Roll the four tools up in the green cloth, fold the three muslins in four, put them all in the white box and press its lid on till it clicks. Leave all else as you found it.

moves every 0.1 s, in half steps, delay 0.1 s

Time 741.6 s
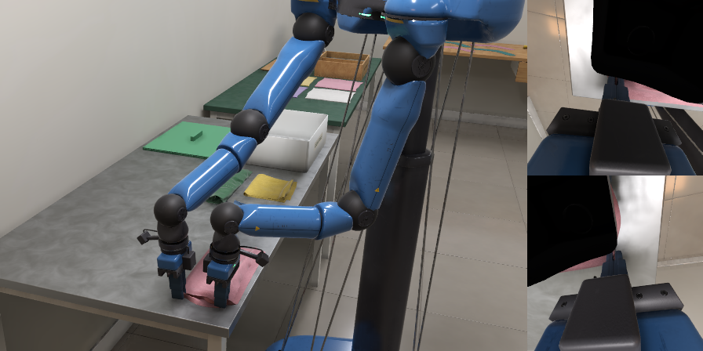C523 R459705538506600502472503404003e497615597 L485705531495600505528497596004e564650552

hold
hold
R501510503 L503510499
hold
hold
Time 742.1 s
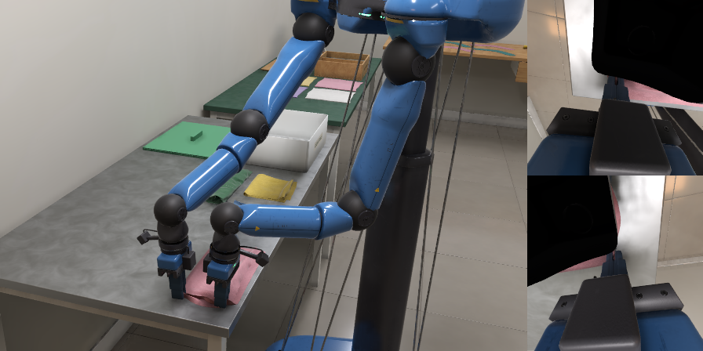C523 R459705538506600502472503404003e497616597 L485705531495600505528497596004e564650552

hold
R501508503
hold
L502512501
hold
R501510503 L503510499
hold
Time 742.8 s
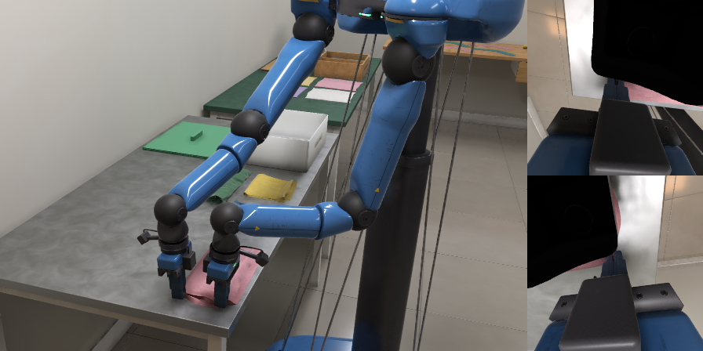C523 R459705538506600502472503404003e497616597 L485705531495600505528497596004e563650552

hold
R501496503496500500500 L502498501497500501500
R501482506493500500500 L503484502493500503500
R502466508490500501500 L504466505492500505500
R504458509488500500500 L505458508491498506500
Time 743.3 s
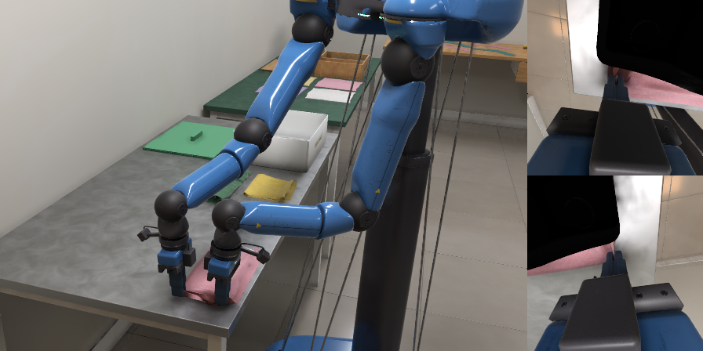C523 R459703538506600498472500404003e500622602 L485703531494600502528500596003e565650553

R504464509489500498500 L503464507491498506500
R500474507493500500500 L502476504493500503500
R499488502496500500500 L500488500
R500498500
hold
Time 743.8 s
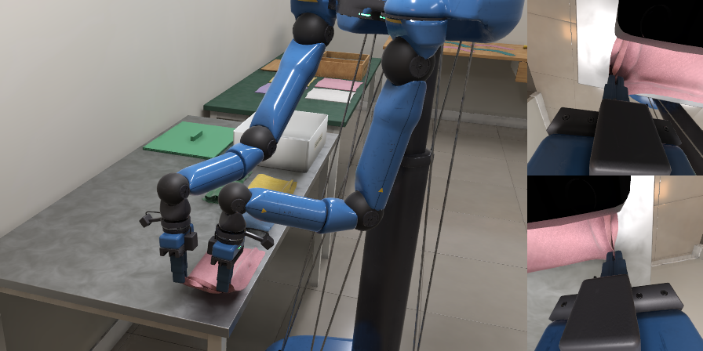C523 R459696540507599491472493404003e503630609 L486695532490599496527506596003e568651554

hold
L502500501
R502498501 L502498501
R501488506497502501500 L503488507496500502500
R504476509494502501500 L505476510492500505500
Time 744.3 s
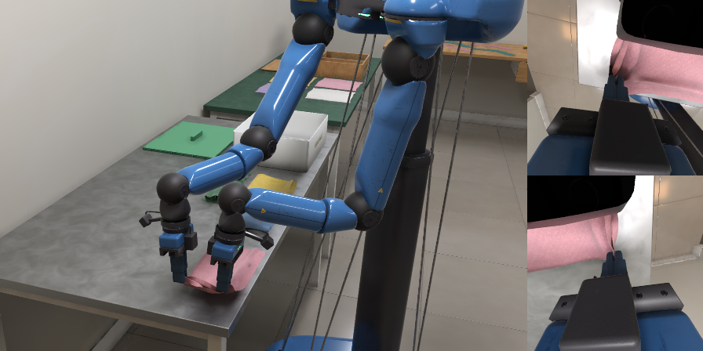C523 R459695540507599490472493404003e503630609 L486695532490599496527507596003e568651554

R505468515492502502500 L507466516490498505500
R507464519487502502500 L508464521490498505500
R509468524486502500500 L509466524489500507500
R510472530487502502500 L509472527487500506500
R510476532485502502500 L512476531484498507500
